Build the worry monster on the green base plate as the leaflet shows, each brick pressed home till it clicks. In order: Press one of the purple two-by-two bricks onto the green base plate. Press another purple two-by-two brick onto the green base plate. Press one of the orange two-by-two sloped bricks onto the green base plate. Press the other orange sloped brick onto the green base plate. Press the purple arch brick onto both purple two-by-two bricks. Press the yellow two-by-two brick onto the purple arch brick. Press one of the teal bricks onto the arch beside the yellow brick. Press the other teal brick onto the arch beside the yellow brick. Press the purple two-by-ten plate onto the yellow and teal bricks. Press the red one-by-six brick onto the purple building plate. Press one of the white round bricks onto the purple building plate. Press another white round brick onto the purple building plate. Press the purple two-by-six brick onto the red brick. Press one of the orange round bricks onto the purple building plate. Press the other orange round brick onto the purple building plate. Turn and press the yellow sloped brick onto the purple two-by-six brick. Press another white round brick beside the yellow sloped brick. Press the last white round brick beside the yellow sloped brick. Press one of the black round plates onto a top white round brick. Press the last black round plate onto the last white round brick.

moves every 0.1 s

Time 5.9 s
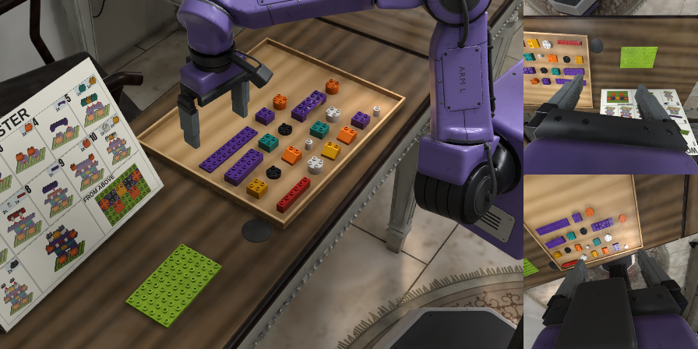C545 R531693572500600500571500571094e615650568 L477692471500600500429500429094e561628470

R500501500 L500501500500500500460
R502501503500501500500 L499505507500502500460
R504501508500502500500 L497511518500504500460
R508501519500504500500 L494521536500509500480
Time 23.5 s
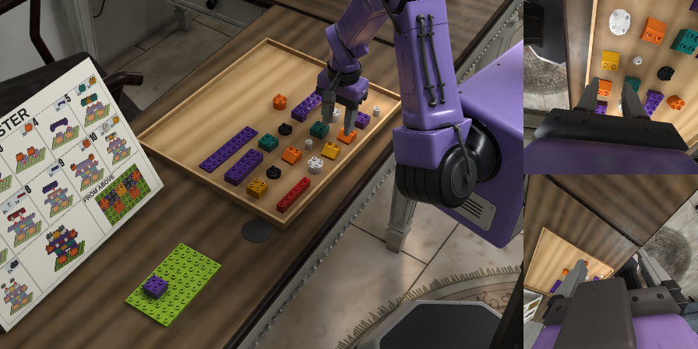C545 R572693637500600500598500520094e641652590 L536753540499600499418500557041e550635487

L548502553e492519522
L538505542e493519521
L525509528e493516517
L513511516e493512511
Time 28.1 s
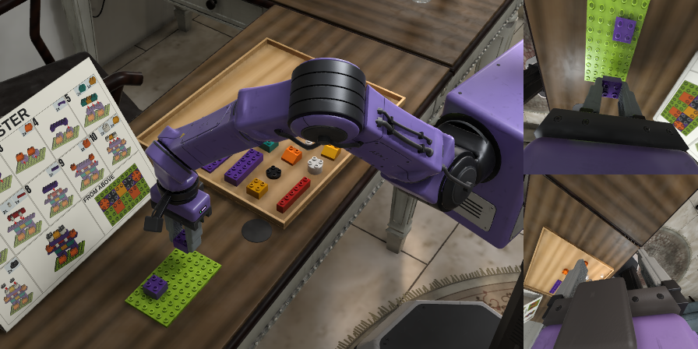C545 R572693637500600500598500520094e641652590 L461751460501600501417500556030e515643427

L490512490e494502510
L497510497e497499510
L500507499e499498509
Le500498506
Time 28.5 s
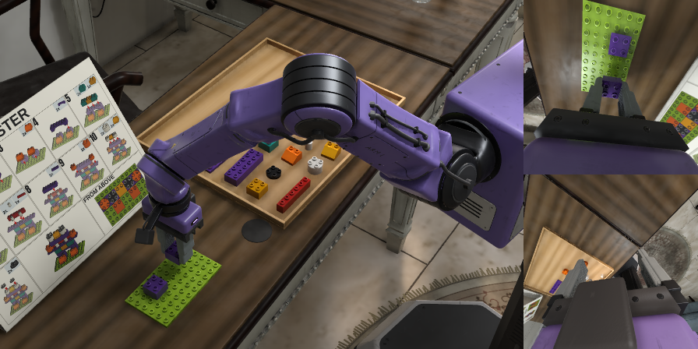C545 R572694637500600500598500520094e641652590 L457755456500600500417500556030e513643430

hold
L500501500
hold
hold
L499507502497501499500
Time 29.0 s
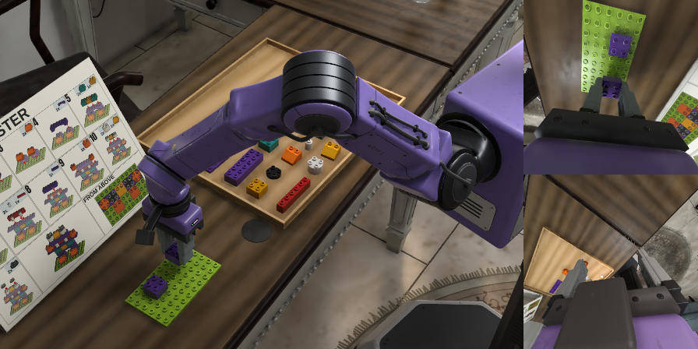C545 R572693637500600500598500520094e641652590 L458755456500600500417500556030e513643431

L498512504494501499500
L498516505491501498500
L498517504491501499500
L499514502494500499500
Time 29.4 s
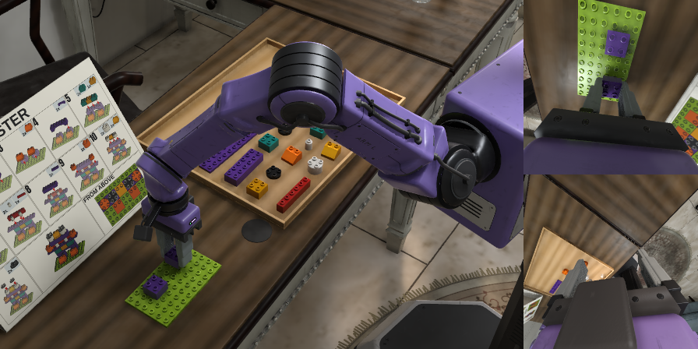C545 R572694637500600500598500520094e641652590 L457760457502600491418507557030e510645437

L500511500
L501506498
L501503496501500500500
L501502495506500501500
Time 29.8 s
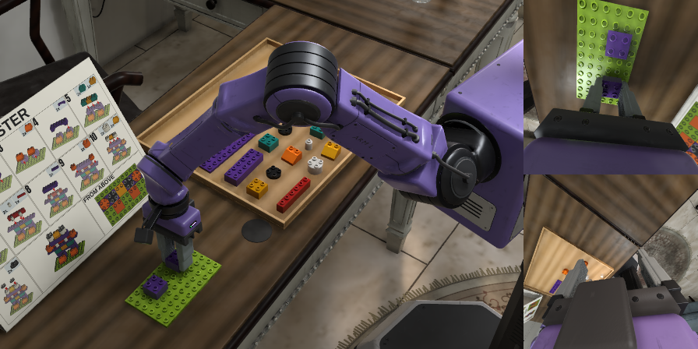C545 R572693637500600500598500520094e641652590 L457761457502599490418507556030e508646439

L500503497511500502500
L500506498510500502500
L501509499
L501510500
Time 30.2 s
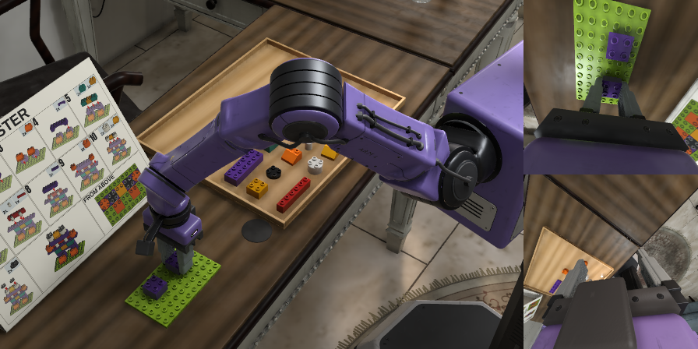C545 R572693636500600500598500520094e640652590 L457762456500600500418500557030e509647432

L501512500500500500500
hold
hold
hold
hold
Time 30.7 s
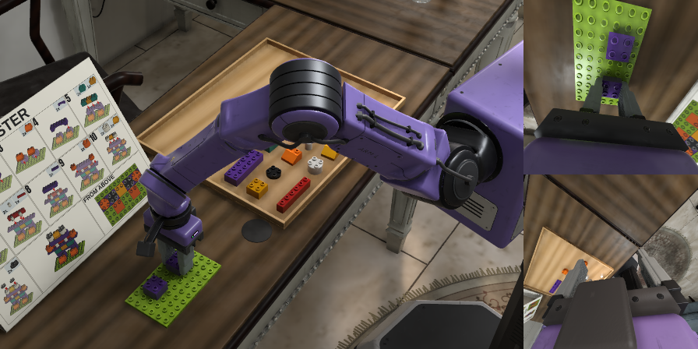C545 R573693637500600500598500520094e641652590 L457763456499600500418499557030e509647432

L500506499
L500503499
L500502499
L500502499500500500511
hold
